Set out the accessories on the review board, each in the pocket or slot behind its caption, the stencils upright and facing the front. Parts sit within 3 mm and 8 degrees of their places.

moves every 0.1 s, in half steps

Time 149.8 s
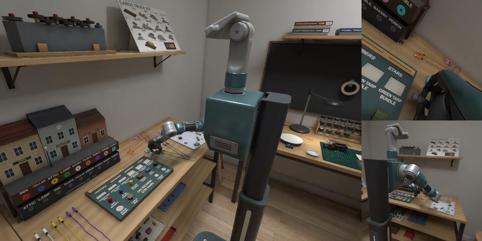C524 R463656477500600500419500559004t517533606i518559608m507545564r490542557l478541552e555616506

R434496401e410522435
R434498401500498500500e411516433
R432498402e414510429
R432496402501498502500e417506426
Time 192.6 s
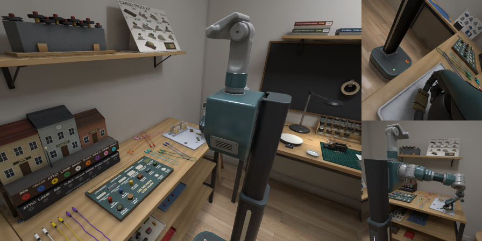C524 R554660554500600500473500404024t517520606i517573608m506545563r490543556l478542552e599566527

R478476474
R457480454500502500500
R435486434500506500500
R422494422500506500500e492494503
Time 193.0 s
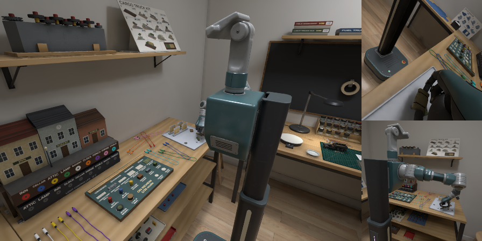C524 R544657545500600500470500405024t517520606i517573608m506545563r490543556l478542552e601565526

R416496416500506500500e481498507
R414496417500506500500e477504506
R416496416500506500500e471506509
R415498414501506502500e463510509
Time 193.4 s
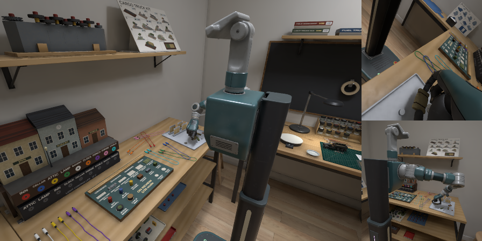C524 R527657529500600500467500406024t517520606i517573608m506545563r490543556l478542552e597565528

R414498417501506502500e459506511
R415498414500506500500
R416496416500506500500
R416494416499506503500
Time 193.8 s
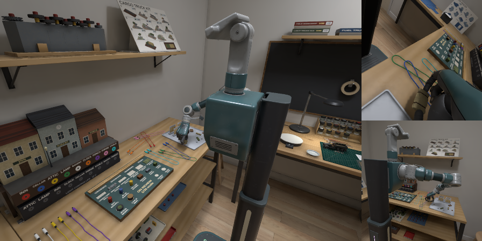C524 R509657512500600501463501407024t517520606i517573608m506545563r490543556l478542552e587567530

R416496416499506503500
R415498414500506500500e427514504
R416498416500508500500e422510501
R416496416e414504498
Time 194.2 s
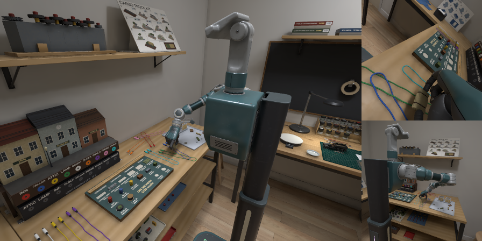C524 R492656496500600500458500409024t517520606i517573608m506545563r490543556l478542552e572569531

R416496416501506502500
R416496416501506502500
R416498416501508502500
R416498416500506500500e404506476
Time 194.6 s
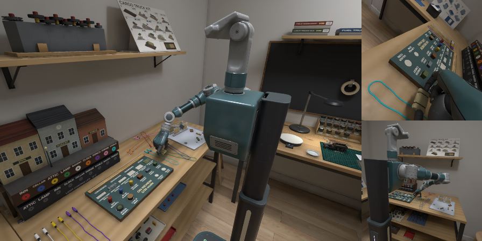C524 R474656479499600500454500411024t517520606i517573608m506545563r490543556l478542552e554571529

R416496416500506500500e402500470
R416496416501506502500e403502463
R416496416501506502500e408504457
R418498415501506502500e409506450
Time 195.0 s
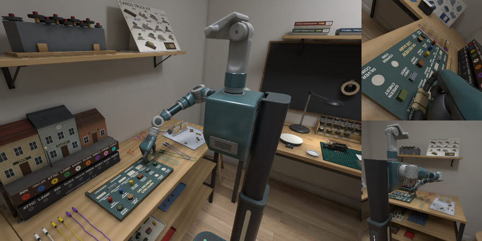C524 R457655463499600500451500413024t517520606i517573608m506545563r490543556l478542552e534571522

R416498418500506500500e413508445
R419496419501506502500t501503500e418508441
R428498426501506502500e430506443
R439502437501506502500e445510448
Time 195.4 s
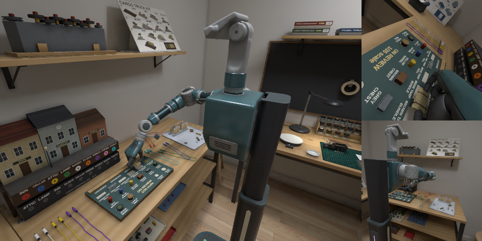C524 R441655448499600500448500415024t517520607i517573608m506545563r490543556l478542552e517572511

R456514456e461518457
R475524473e476524469
R491526486
R498520494
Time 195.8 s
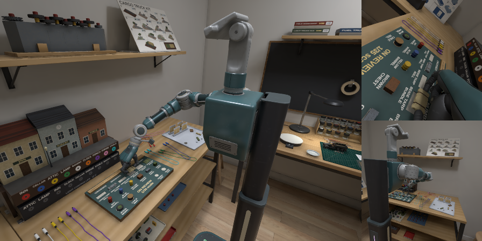C524 R436659443499600500447500415024t517520607i517573608m506545563r490543556l478542552e511576504

hold
hold
R501500497
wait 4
R502500499
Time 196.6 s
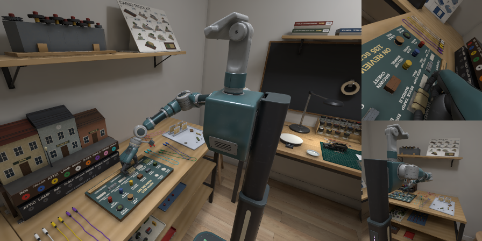C524 R436660443499600500446500416024t517520607i517573608m506545563r490543556l478542552e511577504

hold
hold
hold
R500504496
R500508496
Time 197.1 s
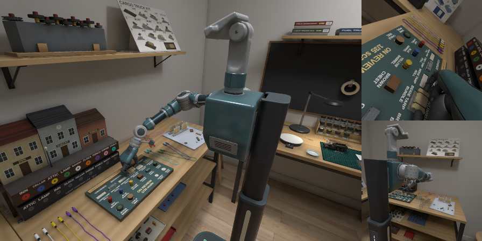C524 R436661443499600500446500416024t517520607i517573608m506545563r490543556l478542552e511577504

R502510495
R501508497
R501508497
R501508497
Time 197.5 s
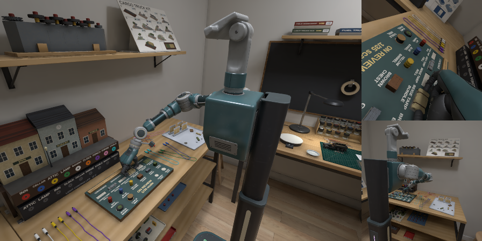C524 R436663443499600500447500415024t517520607i517573608m506545563r490543556l478542552e511579503

hold
R501504497
hold
Rt500503499i500497499
